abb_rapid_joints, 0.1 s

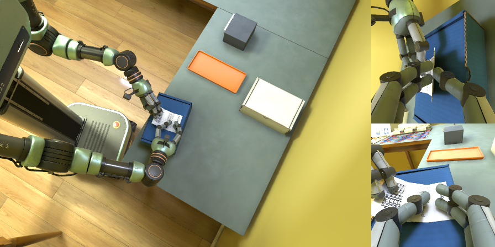R joints 35 -6 34 66 -75 -11, 571 37 102, 4 92 -38, 99 -9 -10, 7, tips 0 -13 146, 12 12 147, -12 10 145. L joints -12 -7 103 44 -53 -40, 497 60 118, 62 -60 -49, -60 3 -80, 0, tips 0 7 146, 12 -8 146, -12 -7 147. Torso joints 827. Base. Camera 706 -247 1198, -7 27 -96, 97 25 -1
T_ROB_R: MoveAbsJ [34.9,-5.6,34.0,66.3,-75.5,-10.9], vmax, fine, tool0;
T_ROB_R: g_MoveTo 6.8;
T_ROB_R: Set_thumb [0.0,-12.9,145.7];
T_ROB_R: Set_index [11.5,12.0,146.6];
T_ROB_R: Set_middle [-11.5,9.9,145.5];
T_ROB_L: MoveAbsJ [-12.0,-7.3,102.8,43.9,-53.0,-40.3], vmax, fine, tool0;
T_ROB_L: g_MoveTo 0.0;
T_ROB_L: Set_thumb [0.0,7.0,145.6];
T_ROB_L: Set_index [11.5,-7.9,146.3];
T_ROB_L: Set_middle [-11.5,-6.9,146.8];
Set_torso [827.2];
Set_base [0.0,0.0,0.0];

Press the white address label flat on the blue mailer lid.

T_ROB_R: MoveAbsJ [35.1,-5.6,32.8,66.0,-75.2,-11.2], vmax, fine, tool0;
T_ROB_R: g_MoveTo 8.7;
T_ROB_R: Set_thumb [0.0,-12.8,145.8];
T_ROB_R: Set_index [11.5,11.5,146.3];
T_ROB_R: Set_middle [-11.5,14.9,147.5];
T_ROB_L: MoveAbsJ [-11.9,-7.2,102.8,44.0,-53.1,-40.2], vmax, fine, tool0;
T_ROB_L: g_MoveTo 2.6;
T_ROB_L: Set_thumb [0.0,10.0,145.6];
T_ROB_L: Set_index [11.5,-11.9,146.3];
T_ROB_L: Set_middle [-11.5,-9.9,146.8];
Set_base [0.0,0.1,0.0];
